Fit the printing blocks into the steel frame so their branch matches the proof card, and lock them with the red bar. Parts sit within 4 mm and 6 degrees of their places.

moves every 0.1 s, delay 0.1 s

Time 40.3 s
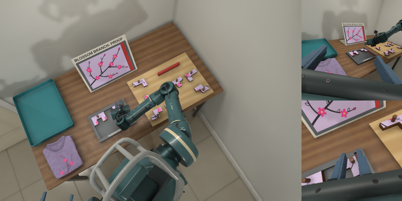C570 R460816370483562576597499523024e533757363 L398765242511508599599511488110e458793172

R550500523500515500500e533492503
R550500522500515500500
R550500522500515500500
R550499522500515500500
R550499522500515499500
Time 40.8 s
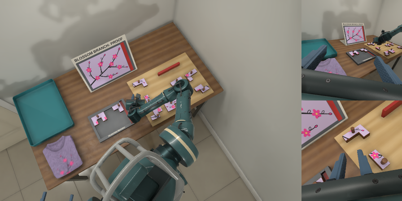C570 R488816381505563578600499495027e552753363 L398765242511508599599511488110e457793172

R549499522500515499503
R549500522500515500500
R549500522501515500500
R550500523501515500500
R550499522500515500500
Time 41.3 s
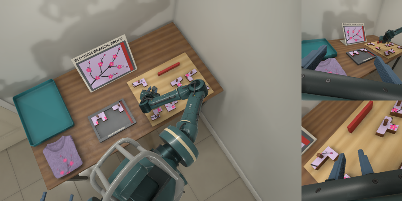C570 R515816393527562574594499467030e568747360 L398765242511508599599511488110e457793172

R550499521499515500500
R549499522500515500500e518485493
R547503522500514500503
R542508520500512500500
R532512516500508499500
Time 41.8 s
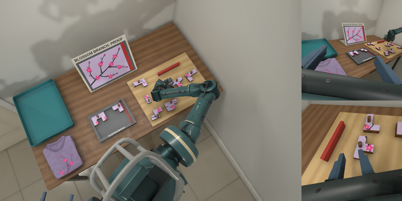C570 R541816405545562564582499442033e578741355 L398765242511508599599511488110e457793172

R518513511500504500500
R508511506500502500500
hold
hold
hold
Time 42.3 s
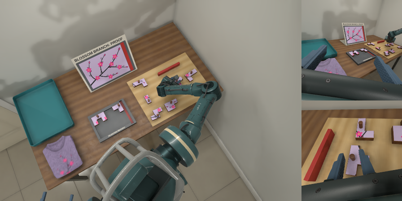C570 R549821409550562561578499437033e578742355 L398765242511508599599511488110e458793172

hold
R502508504
R504516508
R504518508
R503515505500499500500
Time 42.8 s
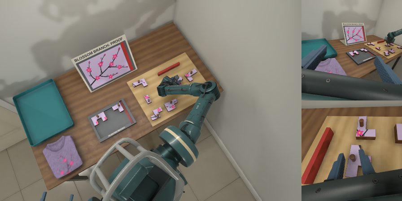C570 R550826411550562561578499437033e576744356 L398765242511508599599511488110e457793172

R501509502
hold
hold
R501500500499500500467
hold
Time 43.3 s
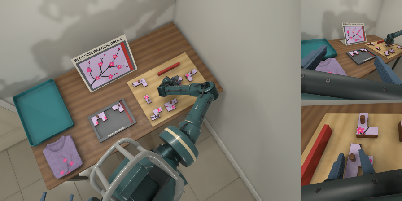C570 R551829412549562561579498438030e575745356 L398765242511508599599511488110e457793172

hold
hold
hold
hold
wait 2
R500489500
